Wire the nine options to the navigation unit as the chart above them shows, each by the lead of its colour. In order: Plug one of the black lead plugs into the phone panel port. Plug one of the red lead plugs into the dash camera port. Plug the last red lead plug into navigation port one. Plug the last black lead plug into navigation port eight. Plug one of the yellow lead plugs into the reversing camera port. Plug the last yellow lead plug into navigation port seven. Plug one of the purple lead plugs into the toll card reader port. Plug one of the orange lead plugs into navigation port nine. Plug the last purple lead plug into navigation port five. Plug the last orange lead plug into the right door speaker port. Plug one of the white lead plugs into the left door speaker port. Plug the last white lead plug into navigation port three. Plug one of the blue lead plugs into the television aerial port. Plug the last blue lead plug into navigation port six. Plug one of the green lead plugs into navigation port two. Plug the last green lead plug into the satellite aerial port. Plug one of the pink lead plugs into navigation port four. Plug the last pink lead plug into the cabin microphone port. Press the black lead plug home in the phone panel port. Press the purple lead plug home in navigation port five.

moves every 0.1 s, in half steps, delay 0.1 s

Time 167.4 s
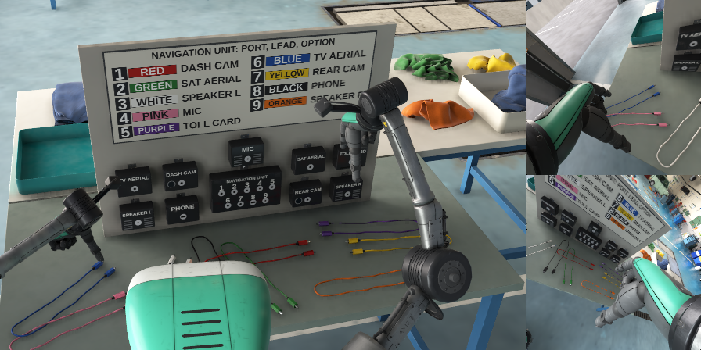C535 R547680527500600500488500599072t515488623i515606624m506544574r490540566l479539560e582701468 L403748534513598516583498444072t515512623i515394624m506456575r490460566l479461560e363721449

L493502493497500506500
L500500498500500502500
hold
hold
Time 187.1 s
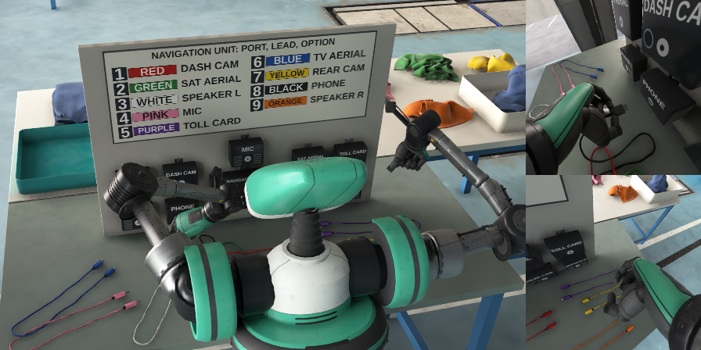C535 R596752624458591500556526579012t517528606i518566607m506543575r490540566l479539560e649734540 L455799610490592537597500525006t518468607i518439608m506455562r489457555l477458550e432716546

Lt502480488
Lt502482490i503518488
Lt501486493i502514491m500500499r500499500l501499500
L499500504t500491495i501510494r500499499
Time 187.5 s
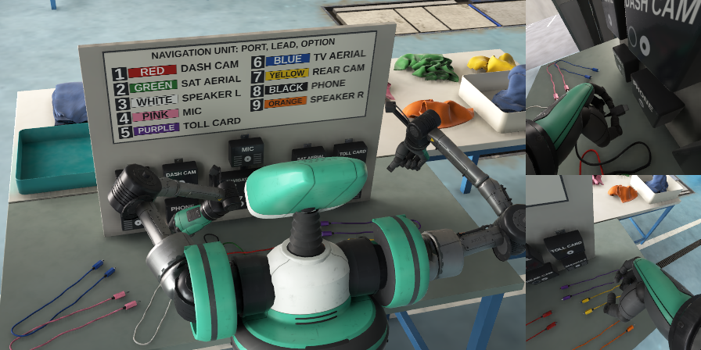C535 R596752624458591500556526579012t517528606i518566607m506543575r490540566l479539560e649734540 L454801614490592538597500525006t518468607i519439608m506455562r489457555l477458550e434718548

L496502516498500500500r500499500
L494506525496500501500t501492496
L493506527m500500501
L494502523
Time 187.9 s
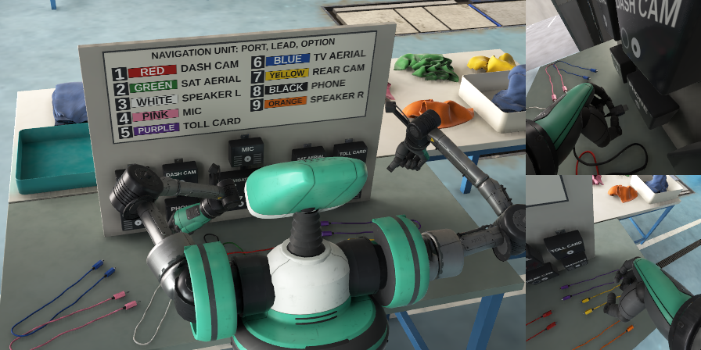C535 R596752624458591500556526579012t517528606i518566607m506543575r490540566l479539560e649734540 L453801617490593536597501525006t518468606i518439608m506455562r490456555l478457550e435719549

L497498514500502500500
hold
L498498500500500500500
hold
